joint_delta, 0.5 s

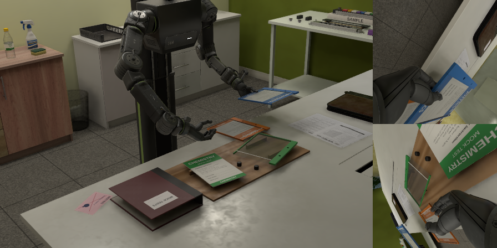R joints 63 46 -105 53 -1 56 -145, 565 -222 115, 3 99 16, 38 14 -91, 24, tips 12 21 105, 17 57 105, 3 57 105, -10 57 102, -23 59 92. L joints -32 23 -11 119 -38 -19 -137, 411 227 99, 94 -20 29, -32 -15 94, 1, tips 13 -31 105, 18 -45 106, 4 -45 105, -11 -42 101, -23 -39 91. Torso joints 752. Base. Camera 1851 -1436 920, -70 59 -41, 65 76 -3

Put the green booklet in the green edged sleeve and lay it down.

R501502500504500498500501t500500500i500500500m500500500r500500500l500500500 L502381552390395618517499t502457471i495530481m500503499r501505498l501502499 B500500500
